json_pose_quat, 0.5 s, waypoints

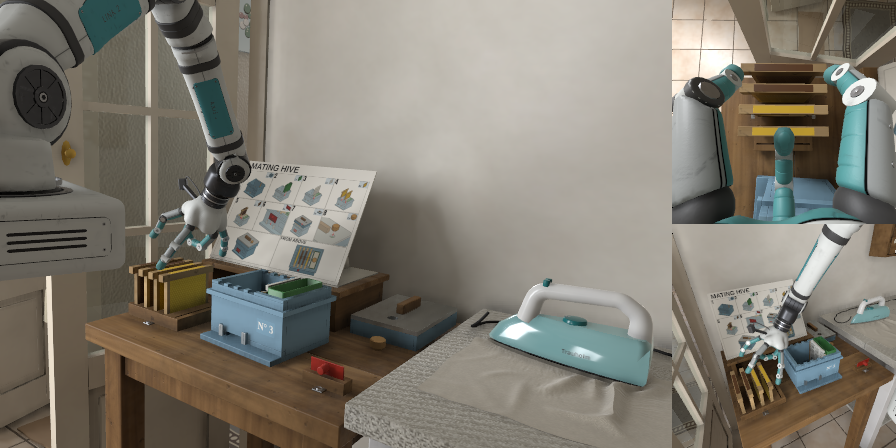R 477 443 966, -16 54 -83, 76 -47 -45, 113, tips 0 -80 147, 76 -24 147, 56 76 144, 12 -16 109, -91 -30 144. Base. Camera -25 -698 1227, 63 76 -15, 77 -63 5
{"arm": {"position": [0.477, 0.443, 0.966], "rotation": [0.290, -0.855, -0.426, -0.053], "gripper": 0.113, "thumb": [0.000, -0.080, 0.147], "index": [0.076, -0.024, 0.147], "middle": [0.056, 0.076, 0.144], "ring": [0.012, -0.016, 0.109], "little": [-0.091, -0.030, 0.144]}, "base": [0.000, 0.000, 0.000]}

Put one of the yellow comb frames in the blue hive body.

{"arm": {"position": [0.473, 0.457, 0.934], "rotation": [0.294, -0.854, -0.425, -0.053], "gripper": 0.114, "thumb": [0.000, -0.081, 0.147], "index": [0.076, -0.024, 0.146], "middle": [0.055, 0.076, 0.144], "ring": [0.012, -0.016, 0.110], "little": [-0.090, -0.029, 0.144]}}
